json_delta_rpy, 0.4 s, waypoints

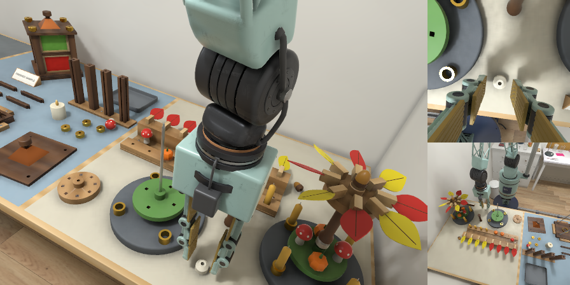R 590 -155 60, 0 1 -100, 0 -100 -1, 43. Camera 303 -232 512, 77 26 -58, 42 -90 15

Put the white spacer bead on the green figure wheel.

{"arm": {"position": {"x": 0.9, "y": -1.1, "z": -29.9}, "rotation": {"roll": -0.6, "pitch": 0.1, "yaw": -0.2}}}
